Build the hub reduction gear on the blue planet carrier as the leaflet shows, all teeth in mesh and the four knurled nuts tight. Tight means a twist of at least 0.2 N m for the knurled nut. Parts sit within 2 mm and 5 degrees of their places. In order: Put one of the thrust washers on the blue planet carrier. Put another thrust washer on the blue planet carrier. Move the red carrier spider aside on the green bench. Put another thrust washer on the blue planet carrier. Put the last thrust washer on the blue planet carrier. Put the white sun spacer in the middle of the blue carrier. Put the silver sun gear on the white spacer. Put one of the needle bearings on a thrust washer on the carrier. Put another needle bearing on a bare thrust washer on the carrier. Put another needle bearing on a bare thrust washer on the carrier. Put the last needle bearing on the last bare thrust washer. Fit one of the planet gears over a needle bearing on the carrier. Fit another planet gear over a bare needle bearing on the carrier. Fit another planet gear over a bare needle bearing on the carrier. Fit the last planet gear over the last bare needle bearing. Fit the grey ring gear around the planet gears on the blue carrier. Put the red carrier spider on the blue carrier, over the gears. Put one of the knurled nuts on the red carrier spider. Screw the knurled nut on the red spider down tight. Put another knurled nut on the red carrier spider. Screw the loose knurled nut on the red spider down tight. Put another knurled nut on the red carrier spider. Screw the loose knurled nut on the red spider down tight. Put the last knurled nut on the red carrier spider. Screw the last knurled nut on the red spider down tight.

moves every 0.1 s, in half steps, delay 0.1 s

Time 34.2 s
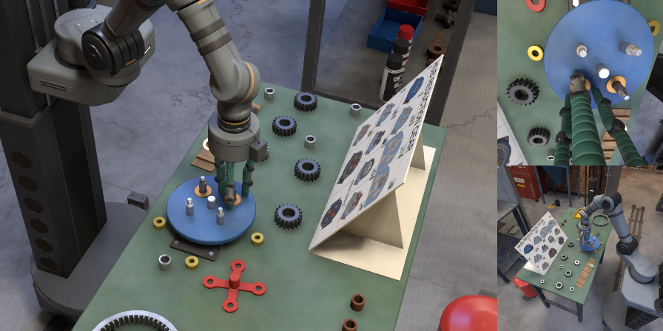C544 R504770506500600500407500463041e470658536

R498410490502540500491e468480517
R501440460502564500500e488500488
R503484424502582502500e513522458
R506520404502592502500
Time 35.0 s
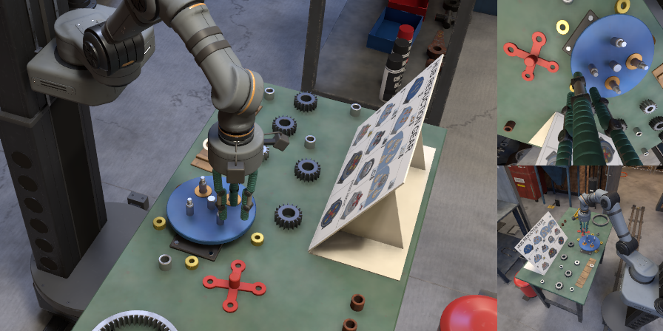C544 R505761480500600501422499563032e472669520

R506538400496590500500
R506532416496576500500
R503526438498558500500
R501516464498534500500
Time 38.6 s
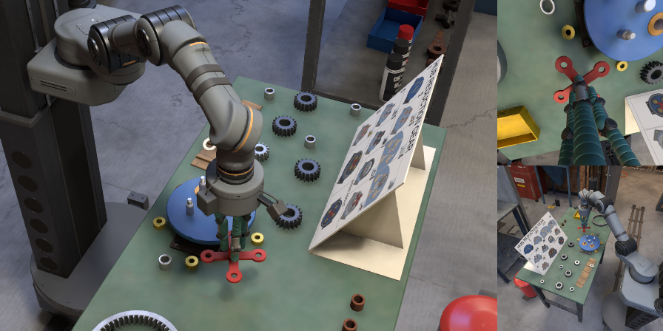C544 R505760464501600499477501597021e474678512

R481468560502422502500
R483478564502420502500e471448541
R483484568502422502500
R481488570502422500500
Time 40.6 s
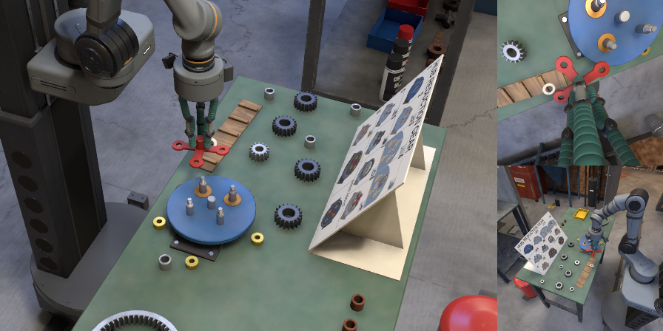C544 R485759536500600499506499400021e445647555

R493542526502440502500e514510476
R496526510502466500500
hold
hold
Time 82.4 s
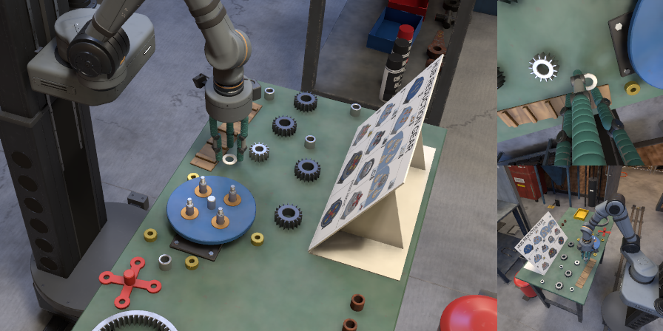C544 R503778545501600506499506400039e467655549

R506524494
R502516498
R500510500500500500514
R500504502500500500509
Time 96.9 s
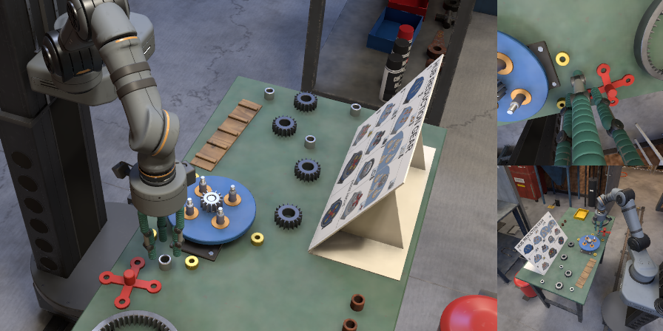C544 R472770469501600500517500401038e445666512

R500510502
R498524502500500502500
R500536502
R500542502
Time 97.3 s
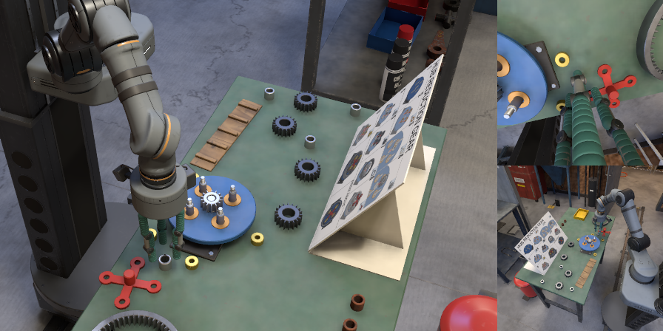C544 R471773469500600500517500401038e446666512

R500536500
R500526500
R500514500
hold
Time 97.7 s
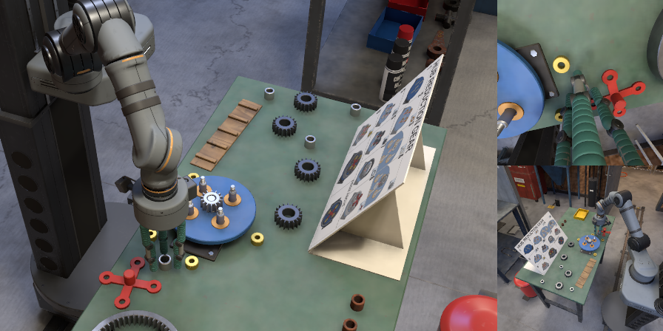C544 R472780469500600500517500401038e448670509

hold
R500500500500500500480
hold
hold
hold
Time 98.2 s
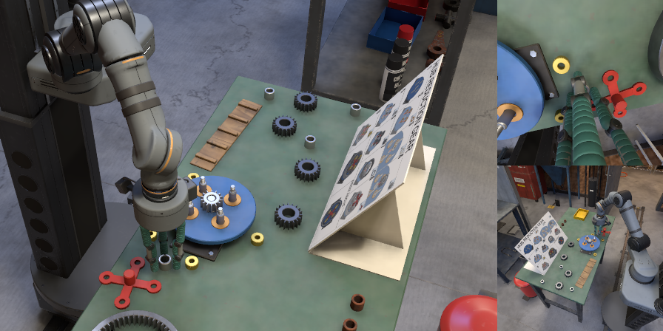C544 R472780469500600500517500401031e448670509

hold
hold
hold
hold
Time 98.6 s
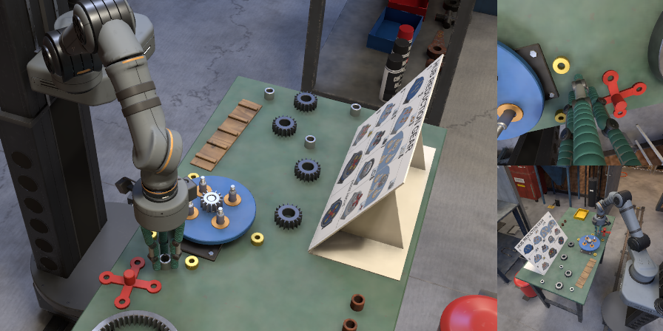C544 R472780469500600500517500401024e448670509

R500496500
R500478500
R504458506
R511442528500502500500
R521434552
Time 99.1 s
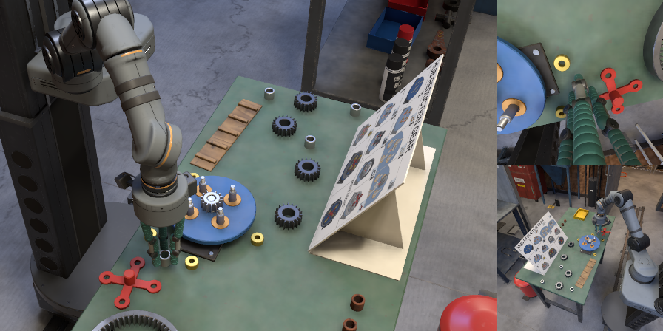C544 R472776470500600500517500401024e447668511

R529438569500502500500
R531446573
R531450575502502502500
R529456575502504502500
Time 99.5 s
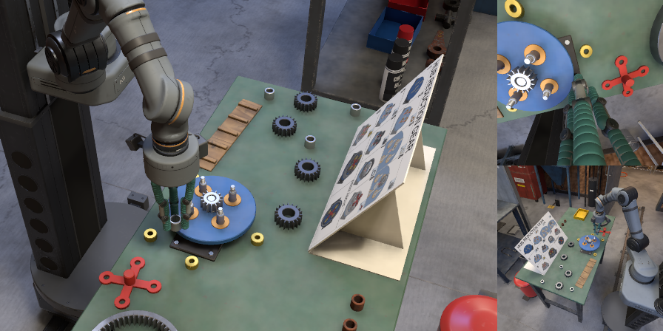C544 R477763483501600499516499401024e446658524

R525480560
R519506542502502500500
R510512520
hold
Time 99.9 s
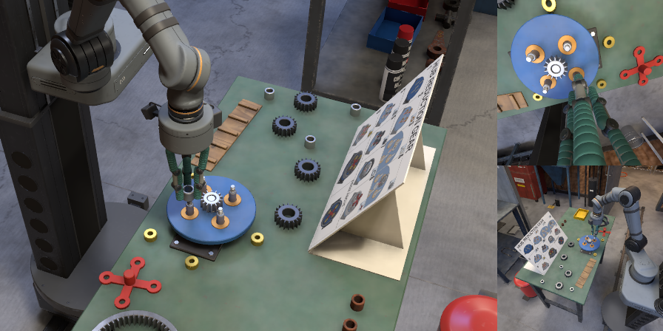C544 R482758496500600499513499401024e447654532

hold
hold
R498514498
R498528498
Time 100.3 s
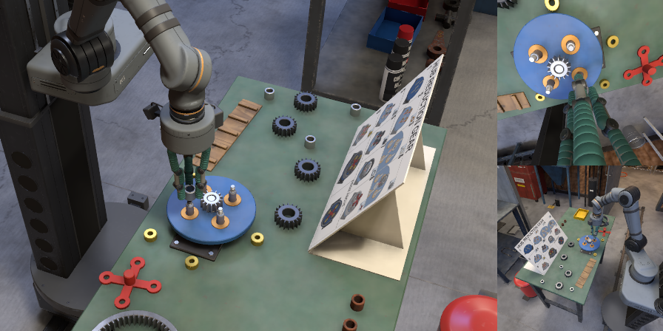C544 R483758497500600500513500401024e447654532

R498538500
R500540500
R500538502
R500528502
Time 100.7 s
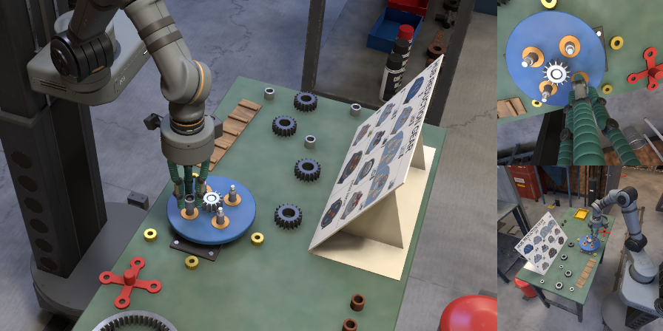C544 R482767496500600500513500401024e450656529

R500514502
R500504502
hold
hold
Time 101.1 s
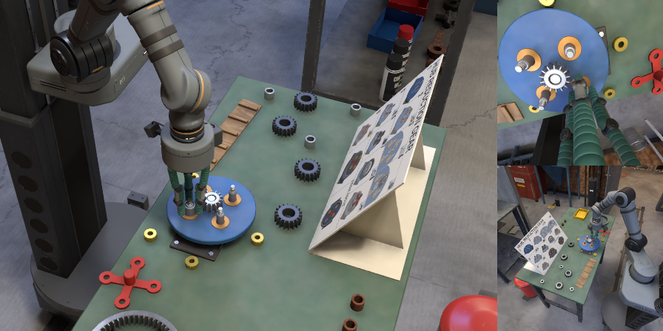C544 R482770496500600499513499401024e451657528

R500502502502500500514
R500502502502500500507
hold
hold
R500486498
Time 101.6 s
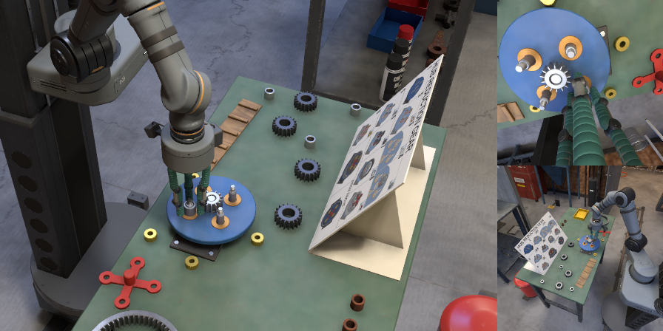C544 R482770497500600500513500401032e451657528

R498466498
R502442502500498500500
R506420508500494500500
R526430524500490500506
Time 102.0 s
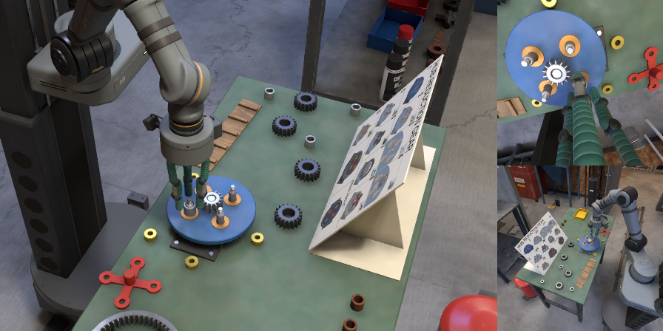C544 R483761497500600500514500401032e447653533

R551468547500486500500
R571500563500484502500
R577514571500484502500
R573518571500484500500e546508521
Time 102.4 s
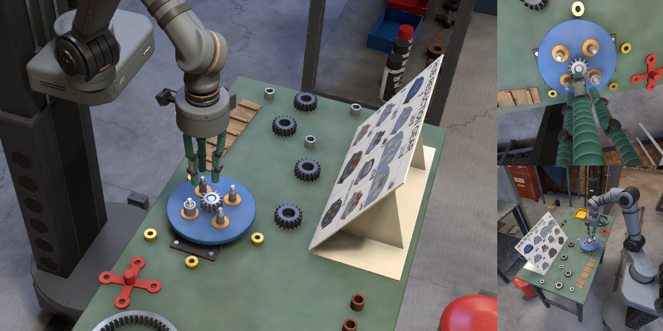C544 R494755507500600500524500403032e454653539

R571518569500484500500e546510521
R571520569500484500500
R573522571502484498500
R571522571502484498500
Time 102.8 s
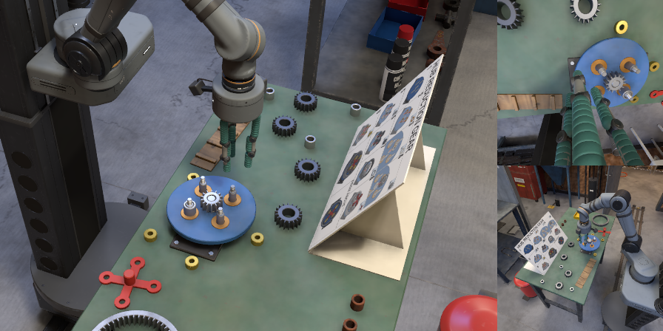C544 R509759523499600499536500407038e465655544

R567520567500484498500
R571518567500482498500
R575518569500484500500
R573516569500484500500
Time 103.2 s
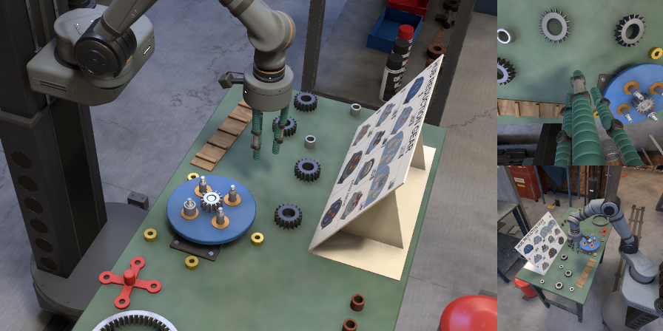C544 R522763536500600500546500411037e474658549

R571514569500484498500
R569514567502484498500
R571514565502484498500
R565516557500484498500
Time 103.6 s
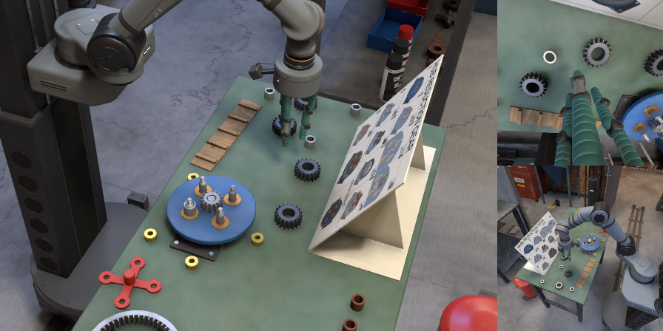C544 R540767553499600500558501418038e491665560

R553514545500488498500
R531508531500492498500
R514504512
hold
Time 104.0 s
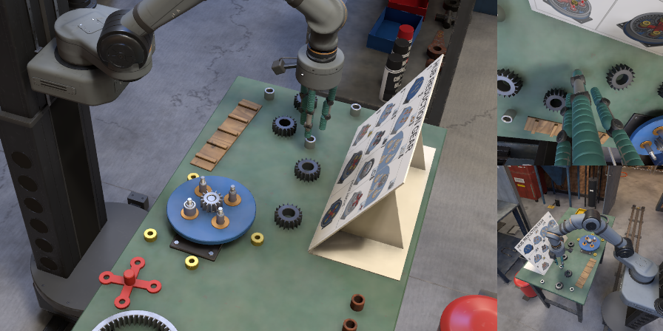C544 R549769562499600500564500423038e497668564

hold
hold
R500512498
R498526498
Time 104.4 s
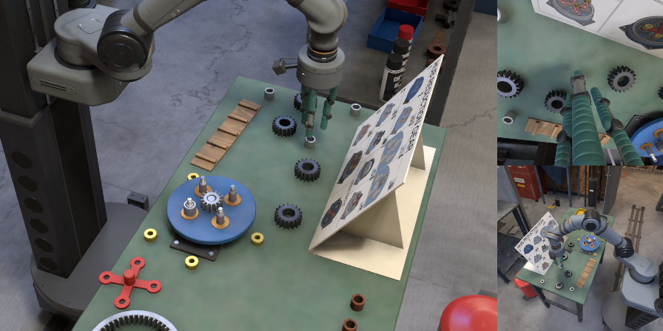C544 R550769562500600500564500423038e497668564

R498540498
R498544498
R500538500
R500528500
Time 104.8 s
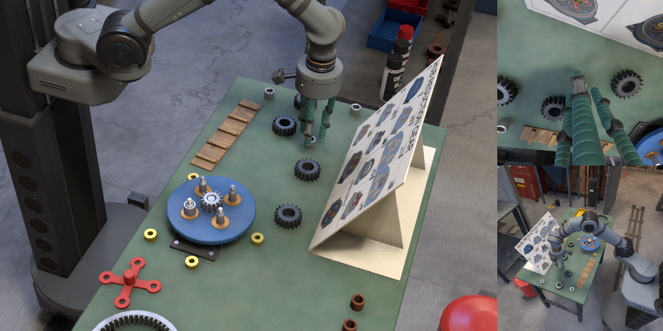C544 R549778561500600500564500423038e500672563

R500514500
hold
hold
hold
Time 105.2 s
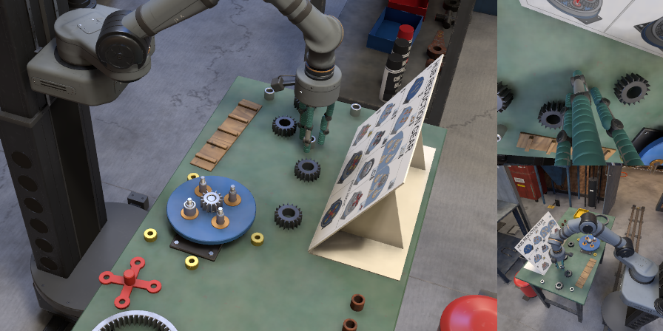C544 R549781561500600500564500423037e501673563

R500500500500500500481
hold
hold
hold
hold
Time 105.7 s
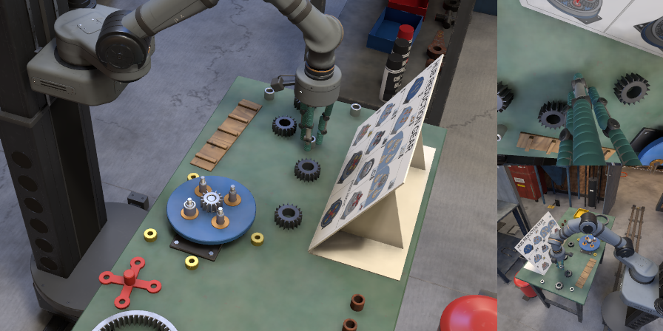C544 R549781561500600500564500423025e501673563

hold
hold
hold
R500488498
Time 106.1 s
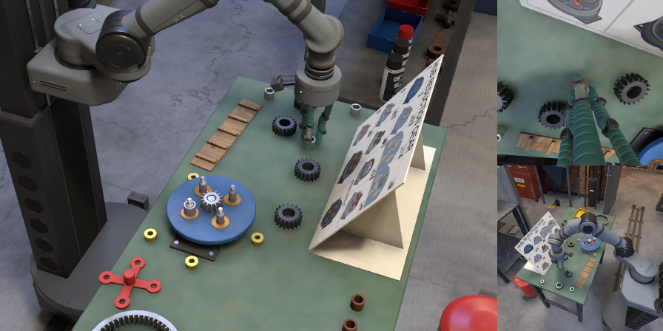C544 R549781561500600500564500423024e501673563

R498466496
R484450482
R463444459
R445450435
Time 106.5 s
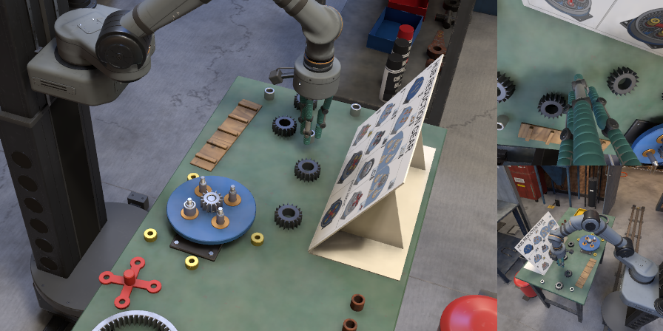C544 R547773559501600500564499423024e498669563

R437460425
R437470423500498502500
R437474423
R435476423500498502500
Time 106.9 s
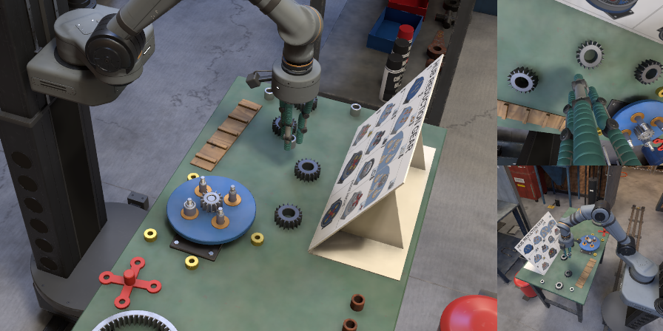C544 R534765542501600500565499424024e485662554

R433478423
R433480423
R435482423500498502500
R436484421e449496459
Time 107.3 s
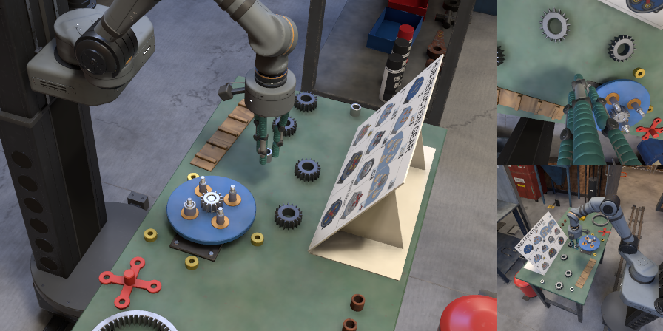C544 R520760525501600500565500424024e473658546

R436484421
R439490429500498500500
R451502443
R471506465
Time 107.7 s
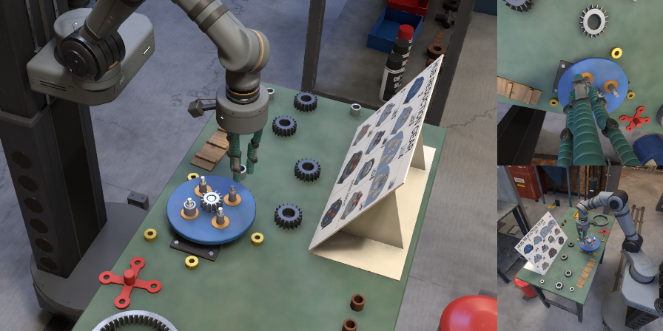C544 R507757509501600501567500425024e462657537

R488504486
hold
hold
hold
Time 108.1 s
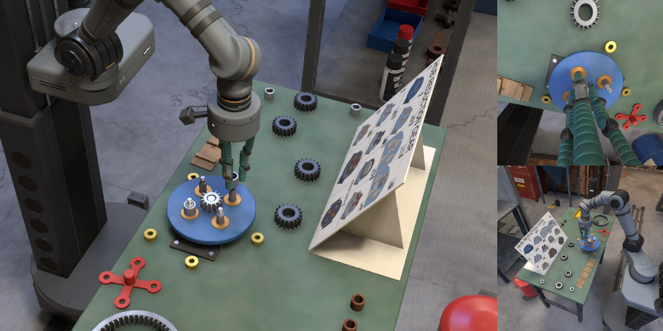C544 R504758506500600500567500425024e460657535

R500514500
R502528500
R502540500
R502542500
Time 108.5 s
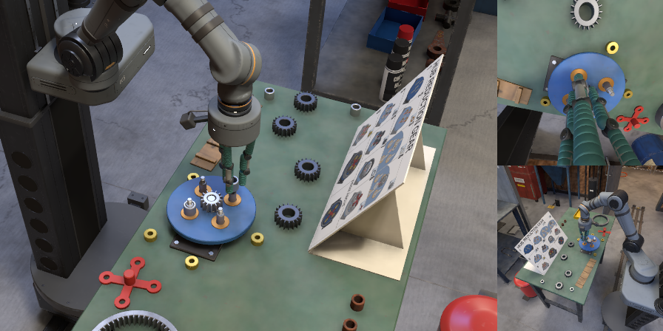C544 R504763506500600500567500425024e462659534

R500538500
R500530500
R500516500
hold
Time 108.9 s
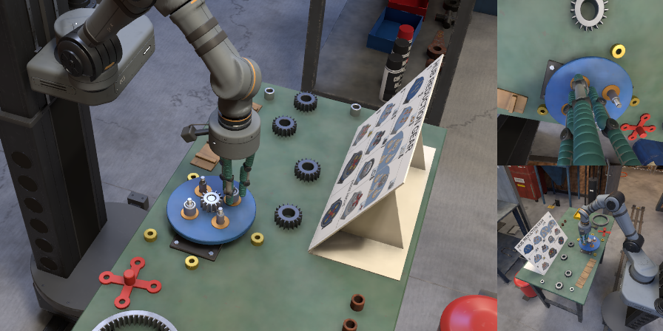C544 R504770506500600500567500425024e465661532

hold
R500500500500500500514
R500500500500500500507
hold
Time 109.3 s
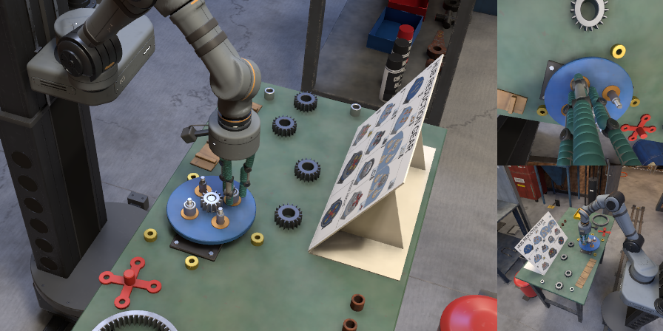C544 R504770506500600500567500425032e465661532

hold
R500496500
R502476500
R502452502
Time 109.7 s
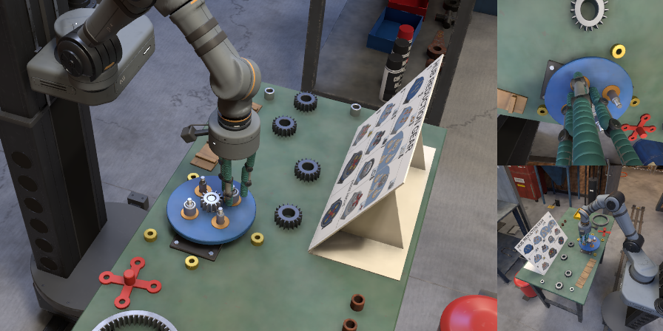C544 R504769506500600500567500425031e464661532

R504426512
R507418526500502500506
R513450562
R520492594
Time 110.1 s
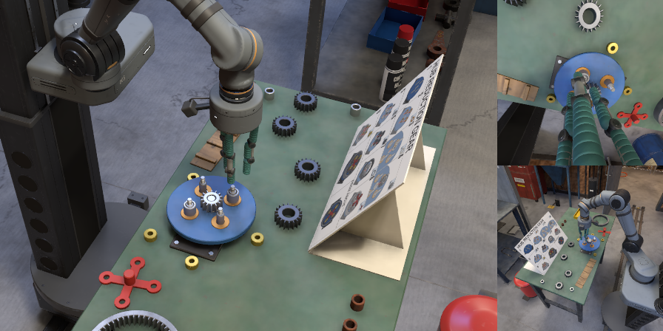C544 R506754513501600500566499425038e459654540

R522516604500502502500
R522520602
R520520602502502500500
R520518606502502500500
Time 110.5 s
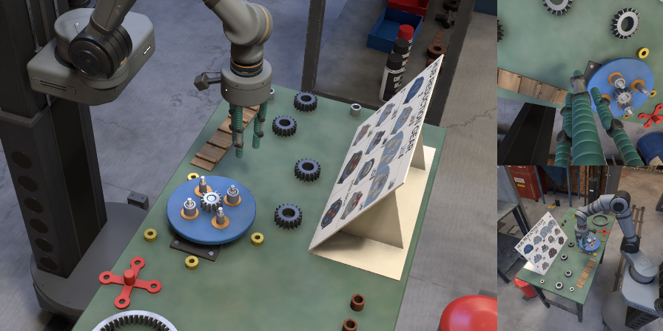C544 R510757533500600499565499424038e461652548

R520518606
R522518606502502500500
R524518604
R524518604502502500500
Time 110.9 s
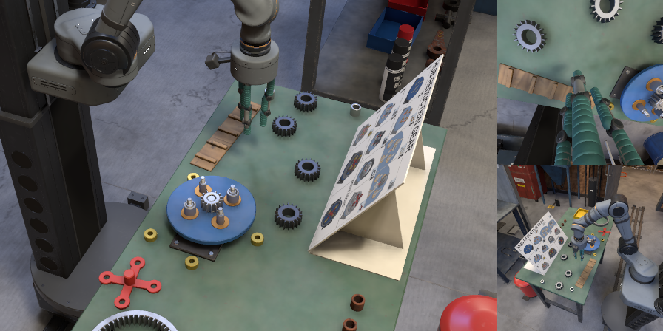C544 R515761558500600500564500423038e468652560

R522518604
R522516604500502500500
R522514604e529512551
R522514606
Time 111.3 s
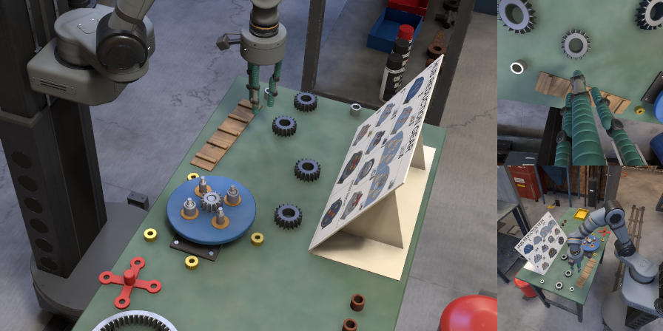C544 R520765581500600499562499422038e475654572

R522516604502502500500
R524516602
R522512586
R517508564502502498500
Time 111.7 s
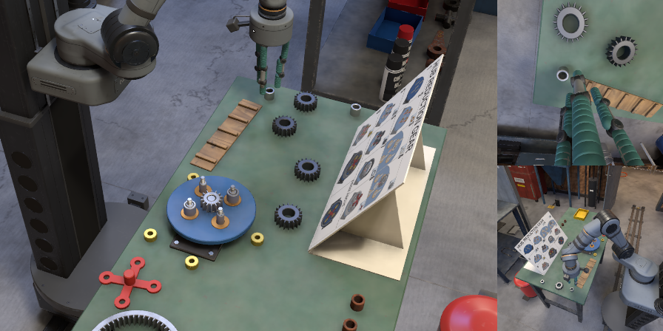C544 R524768601499600499562500421038e481656582

R509504532
hold
R502500500
hold
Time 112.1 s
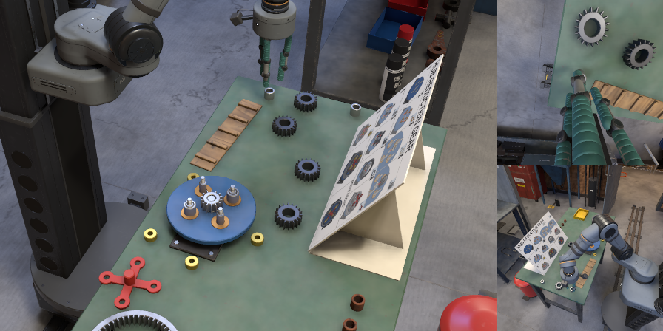C544 R526769607500600500561500421038e484658588

R500502500
R500514496
R500528494
R500540496
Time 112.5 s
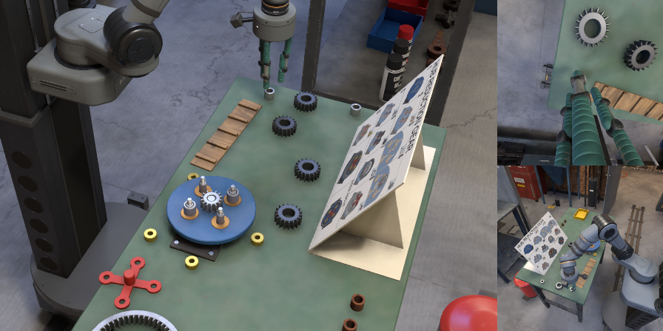C544 R526771607500600500561500421038e485658588

R500546498
R500540500
R500526500
R498514500
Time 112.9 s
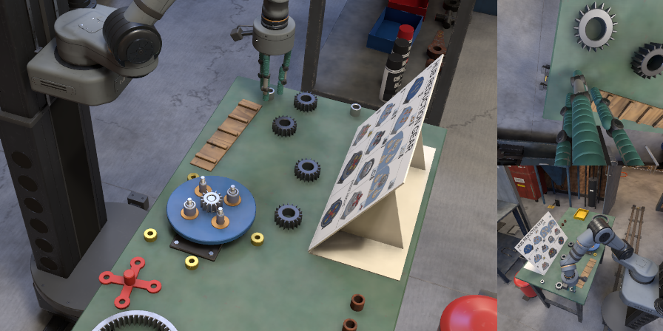C544 R526780606500600500561500421038e489662589

hold
R500500500
hold
R500500500500500500481
R500500500
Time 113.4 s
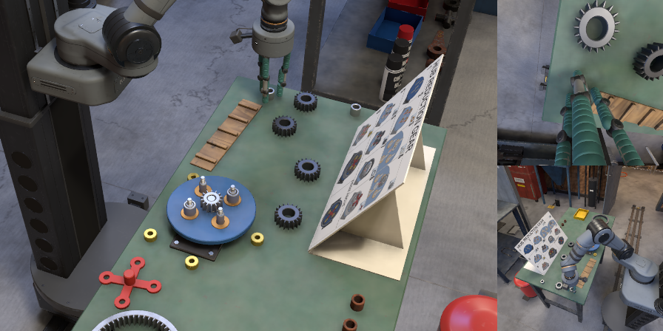C544 R526781606500600500561500421038e490663589

hold
hold
hold
hold
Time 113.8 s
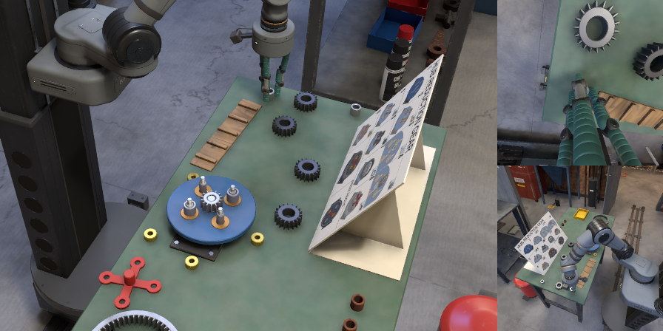C544 R526781606500600500561500421025e490663589

hold
hold
R500488500
R498468498
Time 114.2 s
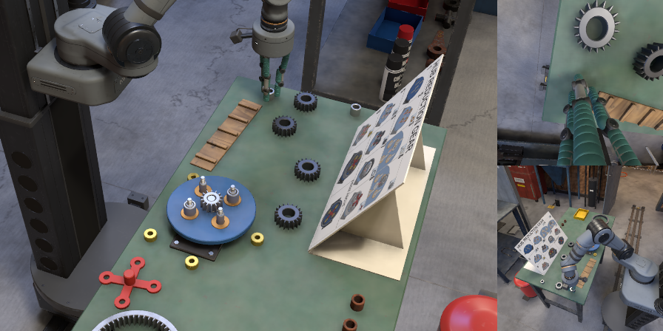C544 R526780606500600500561500421024e490662589

R492454480
R481450450
R471456425
R468466413
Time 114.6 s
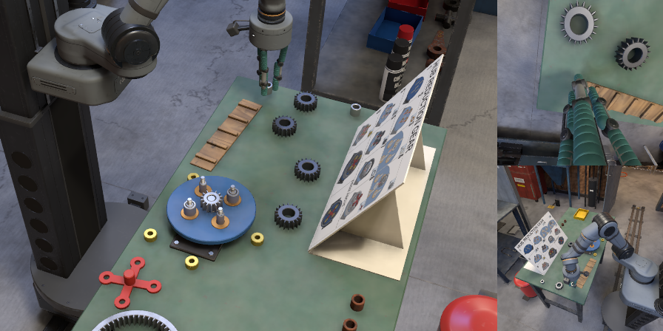C544 R523771599501600500561500421024e484658584

R466474409
R466480409
R464484409
R462486409
